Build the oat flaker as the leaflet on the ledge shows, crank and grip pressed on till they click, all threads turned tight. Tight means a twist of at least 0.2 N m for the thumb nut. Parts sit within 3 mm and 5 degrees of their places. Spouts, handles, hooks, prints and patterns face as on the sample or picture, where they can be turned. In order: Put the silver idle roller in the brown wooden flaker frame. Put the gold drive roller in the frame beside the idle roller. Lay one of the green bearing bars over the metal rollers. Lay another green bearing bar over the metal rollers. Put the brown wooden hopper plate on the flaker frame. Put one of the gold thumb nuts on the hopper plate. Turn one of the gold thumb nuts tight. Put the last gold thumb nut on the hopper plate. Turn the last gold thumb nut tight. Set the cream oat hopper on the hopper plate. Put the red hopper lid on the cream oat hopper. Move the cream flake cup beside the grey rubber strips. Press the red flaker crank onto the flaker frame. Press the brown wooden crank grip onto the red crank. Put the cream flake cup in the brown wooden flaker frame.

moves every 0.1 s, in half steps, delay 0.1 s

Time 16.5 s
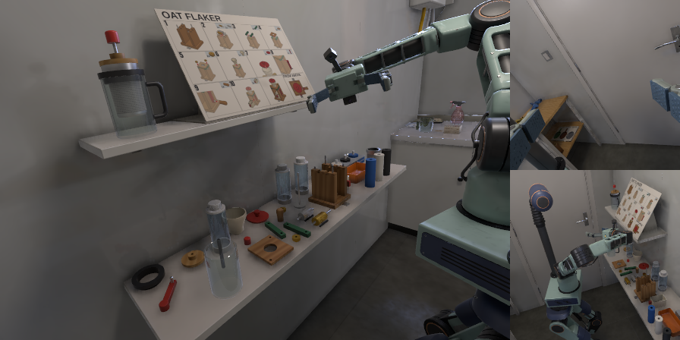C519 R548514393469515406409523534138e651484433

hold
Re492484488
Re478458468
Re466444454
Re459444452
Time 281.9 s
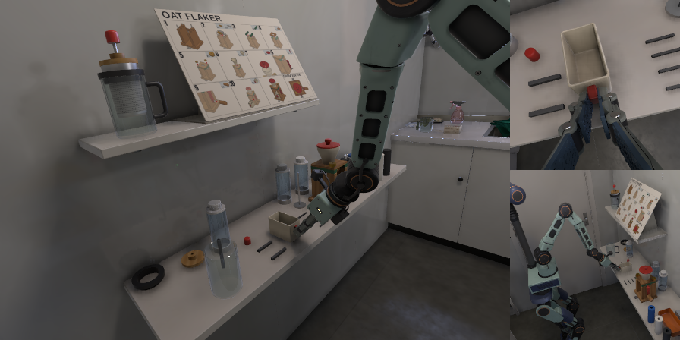C519 R524605419456576548573499568011e557474349

R530454479
R549468496
R565482519
R579492535
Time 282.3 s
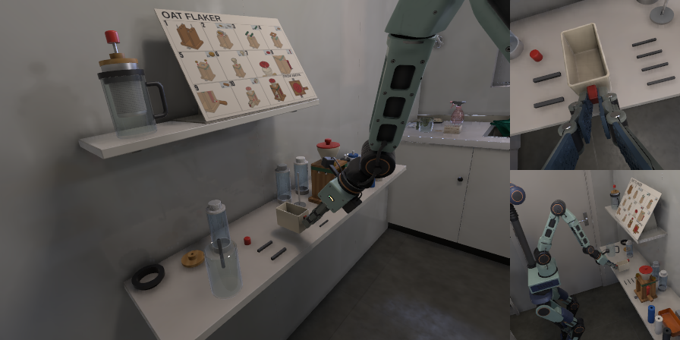C519 R532597417457576548573499568011e567466344

R587494541
R593494543
R595494544501502498500
R593494541
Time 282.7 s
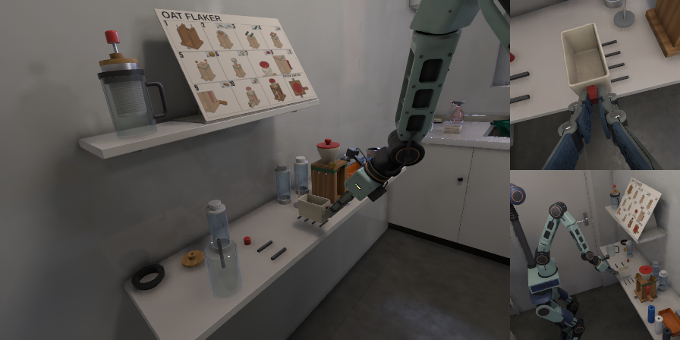C519 R552596426457576548573499568011e577465351

R592494539
R595496542
R590500544
R589506548
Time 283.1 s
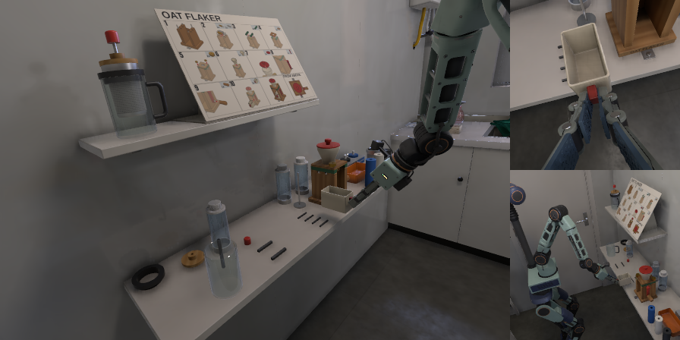C519 R573595434457576548574498568011e585466357

R585512551
R575518555
R561522558502500501500
R535522548
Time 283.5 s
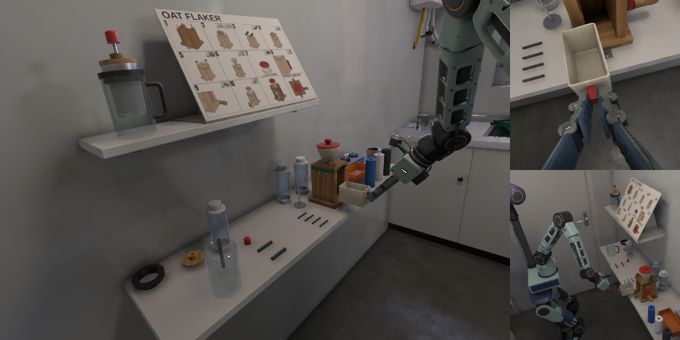C519 R591598446457577548573498568011e591473368

R514518536
R502508518500502500500
R498502506
hold
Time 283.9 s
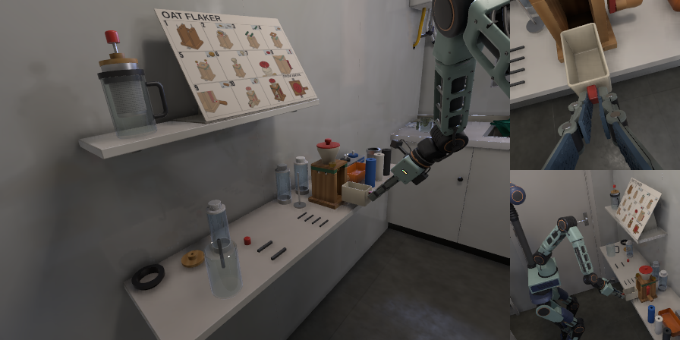C519 R594601452457576548574499568011e593479375

hold
R495502507
R490504513499498497500
R488504515
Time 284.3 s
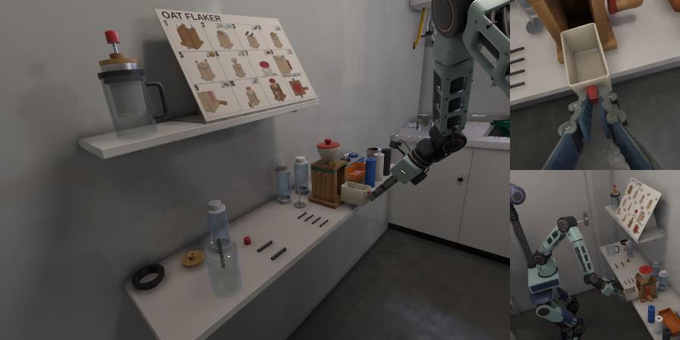C519 R593602453457577548574499568011e593479375

R488502515
R489500513
R486498514
R479500522
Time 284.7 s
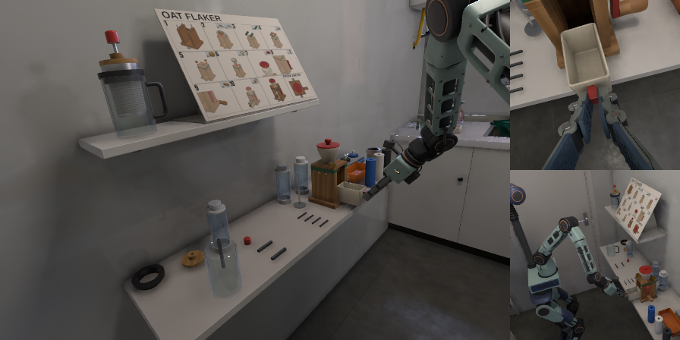C519 R590602456458577547573498568011e591480376

R473502530
R470502533
R468500532
R468500532
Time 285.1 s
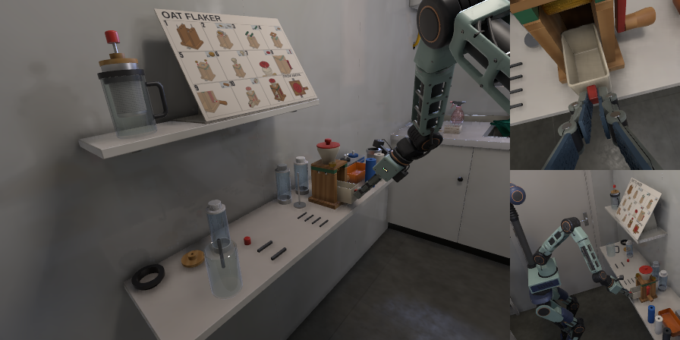C519 R584602463458577547573498568011e589482377

R470502533
R470500531
R475500525
R486500514
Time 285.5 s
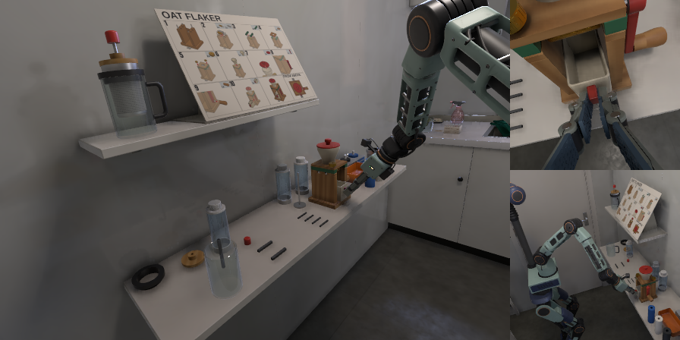C519 R578603470458577547573498568011e586485379

hold
hold
hold
R499502502
R499502504501500503500
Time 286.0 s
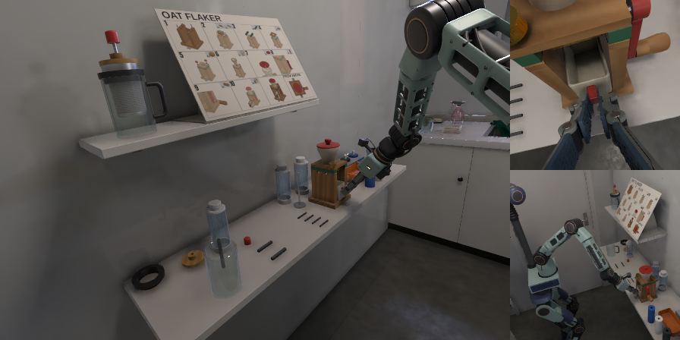C519 R577603471458577548573498568011e585486380

R496502505e496508505
R496502505
R496502505
R496502505
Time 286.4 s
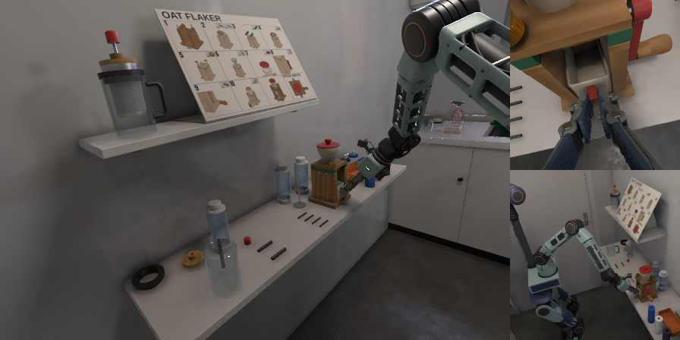C519 R576603472457577548573499568011e584487381

hold
R500500500
hold
hold
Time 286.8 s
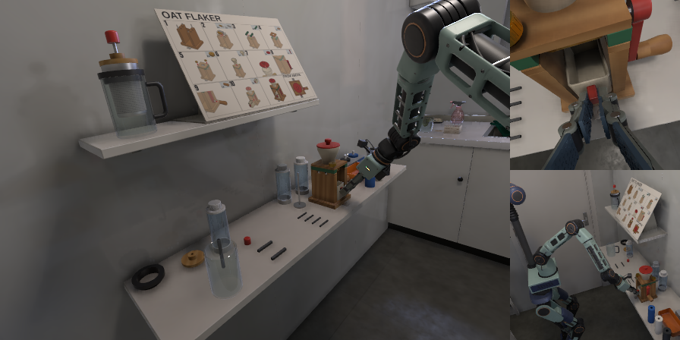C519 R576603472457576548573499568011e584488381

hold
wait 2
R500500500500500500517
hold
R502500501
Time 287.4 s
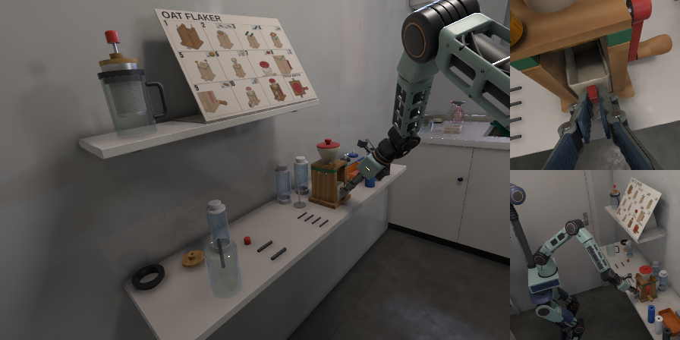C519 R576603472457576548573499568015e584488381

hold
hold
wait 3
R505490493
R512478485
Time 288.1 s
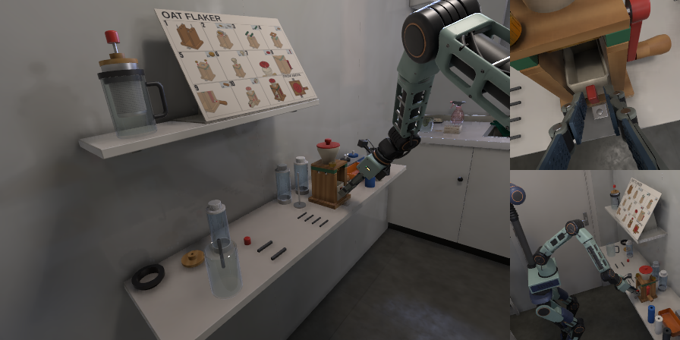C519 R576603472457576548573499568028e584488381

R521464478
R525456474
R532446468
R535438465
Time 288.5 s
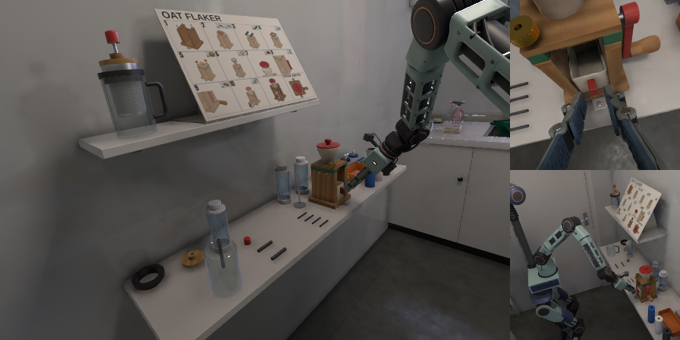C519 R580596468457576548573498568028e586482376

R530446469
R522462476
R511482487
hold
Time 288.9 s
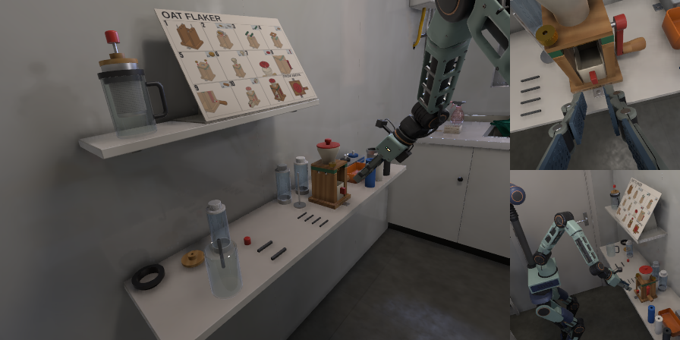C519 R586585461457576548573498568028e590473368

hold
hold
hold
hold
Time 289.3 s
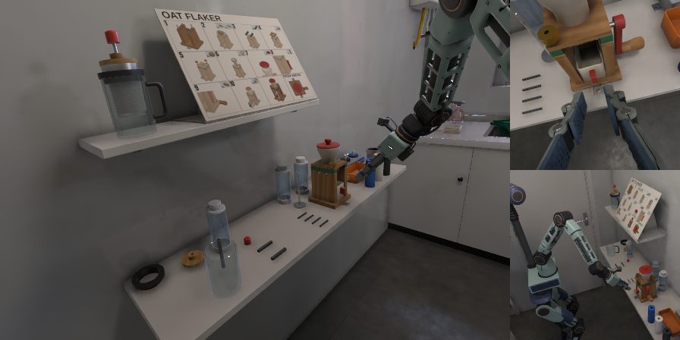C519 R587584460457576548573499568028e590473367

hold
hold
hold
hold
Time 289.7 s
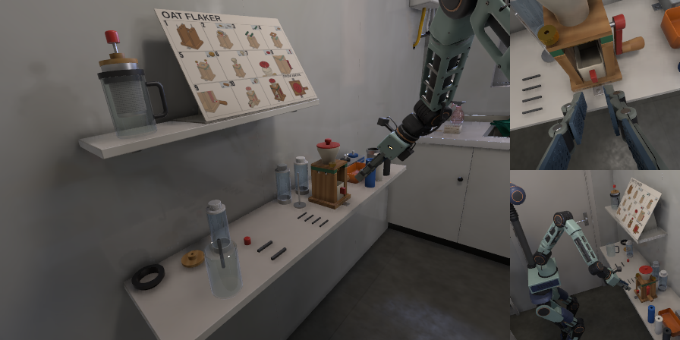C519 R587584460457576548573499568028e590473367

hold
hold
hold
hold
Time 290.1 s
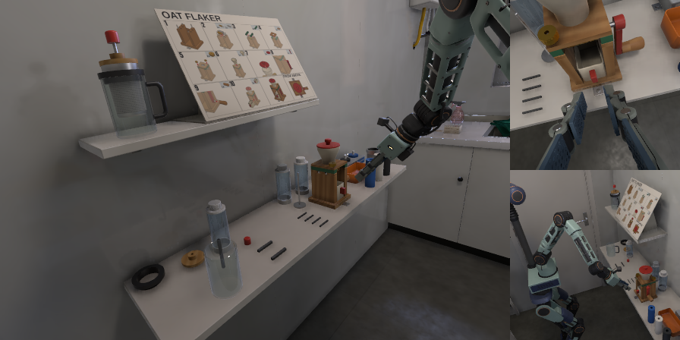C519 R587584460457576548573499568028e590473367

done
